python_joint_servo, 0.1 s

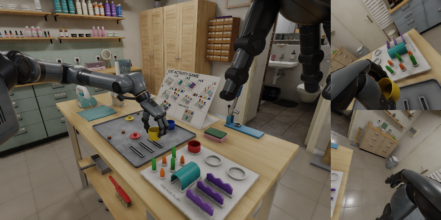R joints 89 67 -54 84 -103 85 -144, 649 -168 1264, 0 -1 -100, 100 0 0, 96, tips 17 -13 122, 29 106 123, 6 107 125, -18 107 121. L joints 3 78 -14 126 73 -52 3, 522 286 964, -2 -1 -100, -81 59 1, 45, tips 16 -17 123, 26 -78 125, 6 -79 125, -14 -42 57. Torso joints 700. Camera 493 -353 1319, 11 92 -38, 99 -12 -1
right.servo_j([1.560, 1.174, -0.946, 1.462, -1.790, 1.478, -2.515])
right.gripper.move(0.096)
right.move_thumb(0.017, -0.013, 0.122)
right.move_index(0.029, 0.106, 0.123)
right.move_middle(0.006, 0.107, 0.125)
right.move_ring(-0.018, 0.107, 0.121)
left.servo_j([0.060, 1.360, -0.241, 2.193, 1.267, -0.903, 0.056])
left.gripper.move(0.045)
left.move_thumb(0.016, -0.017, 0.123)
left.move_index(0.026, -0.078, 0.125)
left.move_middle(0.006, -0.079, 0.125)
left.move_ring(-0.014, -0.042, 0.057)
torso.move(0.700)

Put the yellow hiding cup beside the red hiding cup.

right.servo_j([1.560, 1.175, -0.946, 1.462, -1.789, 1.478, -2.516])
left.servo_j([0.287, 1.223, -0.410, 2.119, 1.047, -1.005, 0.301])
left.gripper.move(0.030)
left.move_thumb(0.020, -0.051, 0.113)
left.move_index(0.025, -0.060, 0.121)
left.move_middle(0.006, -0.060, 0.119)
left.move_ring(-0.013, -0.042, 0.057)
